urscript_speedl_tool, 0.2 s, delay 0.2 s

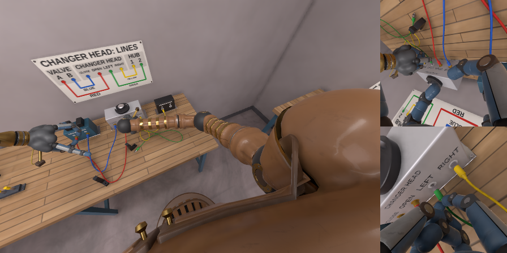R -420 752 564, -29 74 61, 32 67 -67, 0, tips 0 28 137, 8 0 177, 0 -24 92, -9 0 178. L -598 595 349, 39 79 48, -50 62 -61, 26, tips 0 23 163, 146 0 157, 0 -23 163, -146 0 158. Base. Camera 807, 0 81 58, 100 0 0

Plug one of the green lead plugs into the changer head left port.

speedl(in_tool([0.007, 0.001, 0.005, 0.00, 0.00, 0.00]), a=5) # right
rq_move(255) # right
set_thumb([0.000, 0.000, 0.000]) # right
set_index([0.000, 0.000, 0.000]) # right
set_middle([0.000, 0.000, 0.000]) # right
set_ring([0.000, 0.000, 0.000]) # right
speedl(in_tool([0.000, 0.000, 0.000, 0.00, 0.00, 0.00]), a=5) # left
rq_move(221) # left
set_thumb([0.000, 0.000, 0.000]) # left
set_index([0.000, 0.000, 0.000]) # left
set_middle([0.000, 0.000, 0.000]) # left
set_ring([0.000, 0.000, 0.000]) # left
set_base([0.000, 0.000, 0.00])
